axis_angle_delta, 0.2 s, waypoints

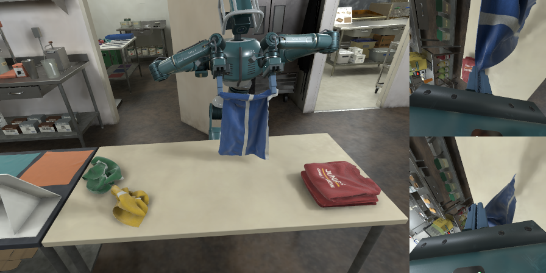R 493 -141 1172, 58 0 -81, -81 0 -58, 2. L 493 79 1163, 56 0 -83, -83 0 -56, 4. Base. Camera 1386 -221 1524, -85 1 -53, 4 100 -5

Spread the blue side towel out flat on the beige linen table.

right position: 0.0 0.0 0.0; rotation: 0.40 -0.91 0.07 0.1; gripper: 0.0
left position: 0.0 0.0 0.0; gripper: 0.6
base: 0.3 1.7 0.0
